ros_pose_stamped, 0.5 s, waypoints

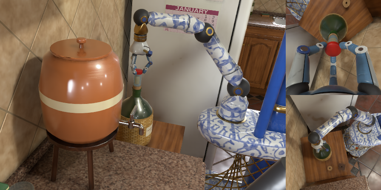R 561 141 411, -1 0 -100, 98 19 -1, 39, tips 0 -28 146, 23 13 146, -25 14 146. Base. Camera 343 1416 959, 13 -88 -47, -98 -18 8
pose: {position: {x: 0.5612, y: 0.1414, z: 0.4112}, orientation: {x: -0.638, y: -0.770, z: 0.004, w: 0.001}}
gripper: {position: 0.0390}
thumb: {thumb_x: 0.0000, thumb_y: -0.0280, thumb_z: 0.1463}
index: {index_x: 0.0228, index_y: 0.0132, index_z: 0.1457}
middle: {middle_x: -0.0246, middle_y: 0.0138, middle_z: 0.1458}
base: {forward: 0.0000, left: 0.0000, turn_left: 0.000}

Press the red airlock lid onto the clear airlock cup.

pose: {position: {x: 0.5613, y: 0.1414, z: 0.3984}, orientation: {x: -0.638, y: -0.770, z: 0.003, w: 0.002}}
gripper: {position: 0.0245}
thumb: {thumb_x: 0.0000, thumb_y: -0.0167, thumb_z: 0.1424}
index: {index_x: 0.0117, index_y: 0.0058, index_z: 0.1408}
middle: {middle_x: -0.0126, middle_y: 0.0043, middle_z: 0.1400}
base: {forward: -0.0001, left: -0.0005, turn_left: 0.000}
